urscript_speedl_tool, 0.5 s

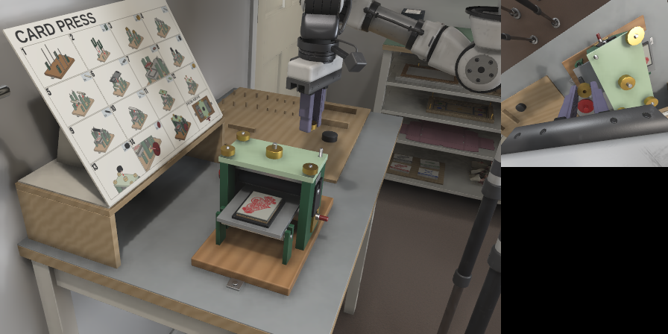R 122 340 792, 1 100 0, -61 0 -79, 24. Base. Camera 550, 2 48 88, 100 -4 0

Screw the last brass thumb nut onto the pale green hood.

speedl(in_tool([0.080, 0.059, 0.007, 0.00, -0.02, -0.46]), a=5)
rq_move(227)
set_base([0.000, 0.000, 0.000])
